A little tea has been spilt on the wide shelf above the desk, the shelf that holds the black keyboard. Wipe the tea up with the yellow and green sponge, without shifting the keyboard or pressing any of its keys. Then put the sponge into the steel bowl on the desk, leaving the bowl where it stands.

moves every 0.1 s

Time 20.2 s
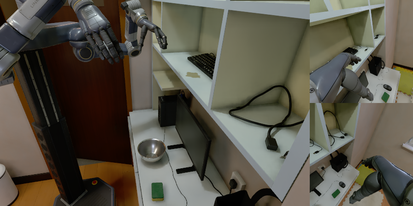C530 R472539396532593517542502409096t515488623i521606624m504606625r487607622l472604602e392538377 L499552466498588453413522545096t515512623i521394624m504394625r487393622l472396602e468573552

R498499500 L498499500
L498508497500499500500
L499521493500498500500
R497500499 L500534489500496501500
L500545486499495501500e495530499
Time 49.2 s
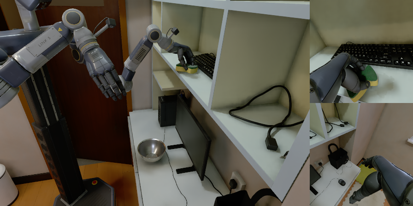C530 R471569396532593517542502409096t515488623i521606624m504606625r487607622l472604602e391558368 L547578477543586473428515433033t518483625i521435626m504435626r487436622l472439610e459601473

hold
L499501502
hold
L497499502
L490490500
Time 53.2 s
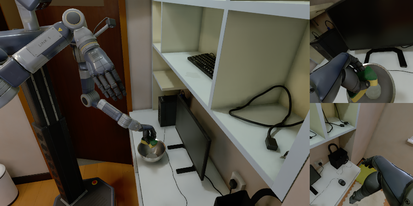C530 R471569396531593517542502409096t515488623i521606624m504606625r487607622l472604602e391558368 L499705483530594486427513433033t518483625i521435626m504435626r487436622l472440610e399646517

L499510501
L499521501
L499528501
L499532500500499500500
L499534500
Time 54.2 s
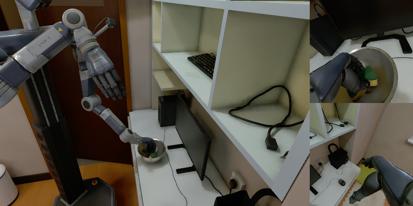C530 R471569396531593517542502409096t515488623i521606624m504606625r487607622l472604602e391558368 L499732483530595487427514432033t518483625i521435626m504435626r487436622l472440610e405646504

hold
L499501501
hold
hold
Lt497491499i500502500m500502499
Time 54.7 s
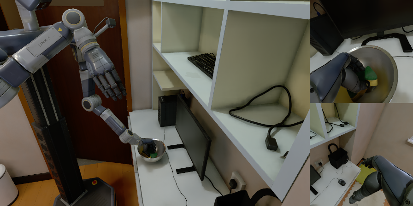C530 R471569396532593517542502409096t515488623i521606624m504606625r487607622l472604602e391558368 L499733484530595487428514432033t518483625i521435626m504435626r487436622l472439610e405646503

L499498500t497496500i500496501m500496500r500495500l500493501
Lt497506500i500484501m500484500r501488500l499479501
Lt497512499i500478499m500483499r501476499l501474499
L499499501t497510498i500481498m501481498r501480499l501480498
Lt498507498m501486498r500485498l502491498
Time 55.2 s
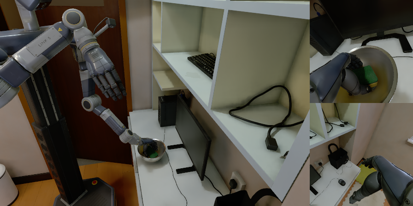C530 R471569396531593517542502409096t515488623i521606624m504606625r487607622l472604602e391558368 L499733483530595488427514433069t515495624i521411625m504412625r488411622l472411609e405646503

Lt500503500i500497500m500494500r500495499l500496499
Lt500501500r500500499
Lm500502500r500502500l500498499
Lt500499500
Lm500501500
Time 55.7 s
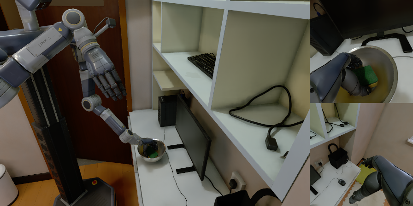C530 R471569396531593517542502409096t515488623i521606624m504606625r487607622l472604602e391558368 L499733483530595488428514432072t515497624i521410626m504410625r488409621l473411609e405646503

L499498500
L499497500
L499493501
L499487501
L499478501
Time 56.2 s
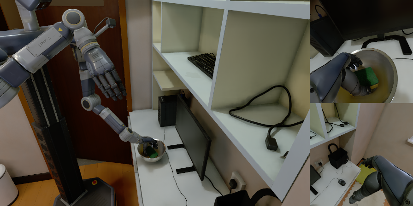C530 R471569396531593517542502409096t515488623i521606624m504606625r487607622l472604602e391558368 L499728483530595487428514432071t515496624i521410626m504410625r488410621l474412609e404646505

L499469501
L498462500
L495457500
L491455500
L487457500
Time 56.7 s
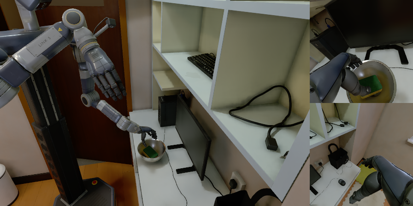C530 R471569396531593517542502409096t515488623i521606624m504606625r487607622l472604602e391558368 L496706484530595487428514432071t515496624i521410626m504410625r488410621l474412609e399646517

L485461501
L484465501
L486471501
L489479501e501498511
L494488501e502499506
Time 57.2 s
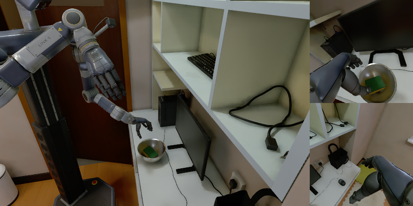C530 R471569396532593517542502409096t515488623i521606624m504606625r487607622l472604602e391558368 L489691484530595487427514433071t515496624i521410626m504410625r488410621l474412609e398645528

hold
hold
hold
hold
hold
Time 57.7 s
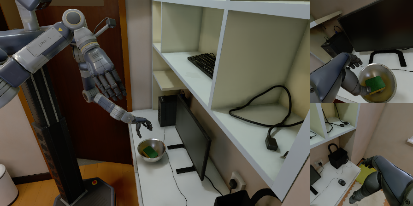C530 R471569396531593517542502409096t515488623i521606624m504606625r487607622l472604602e391558368 L489690484529595487427514432071t515496624i521410626m504410625r488410621l474412609e398645528

hold
hold
hold
hold
hold
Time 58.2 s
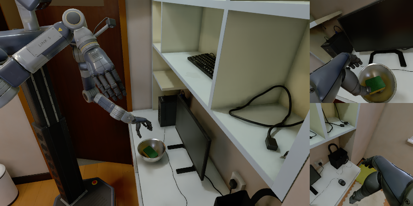C530 R471569396531593517542502409096t515488623i521606624m504606625r487607622l472604602e391558368 L489690484530595487427514432071t515496624i521410626m504410625r488410621l474412609e398645528

hold
hold
hold
hold
hold
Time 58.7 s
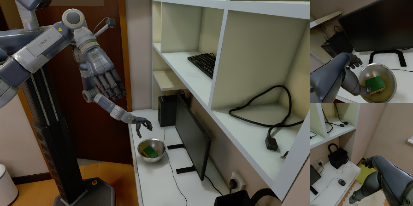C530 R471569396531593517542502409096t515488623i521606624m504606625r487607622l472604602e391558368 L489690484530595487427514432071t515496624i521410626m504410625r488410621l474412609e398645528

hold
hold
hold
hold
hold
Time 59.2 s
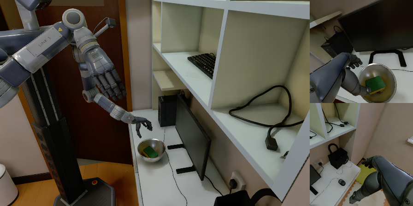C530 R471569396531593517542502409096t515488623i521606624m504606625r487607622l472604602e391558368 L489690484530595487427514432071t515496624i521410626m504410625r488410621l474412609e398645528

done
